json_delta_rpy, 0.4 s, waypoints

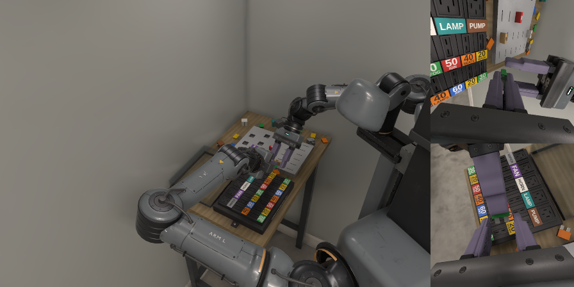R 525 -16 124, -24 59 -77, 93 37 -1, 39. L 512 16 136, 29 -71 -64, 24 -60 77, 8. Base. Camera -190 503 948, 72 -28 -64, -42 -91 -7

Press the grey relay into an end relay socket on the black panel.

{"right": {"position": {"x": 23.7, "y": -52.6, "z": 7.1}, "rotation": {"roll": -10.7, "pitch": 6.6, "yaw": -15.7}}, "left": {"position": {"x": -4.3, "y": -0.5, "z": -0.4}, "rotation": {"roll": 14.0, "pitch": 7.7, "yaw": 2.8}, "grip": 0.00}, "base": {"forward": 0.1, "left": -0.1, "turn_left": 0.0}}
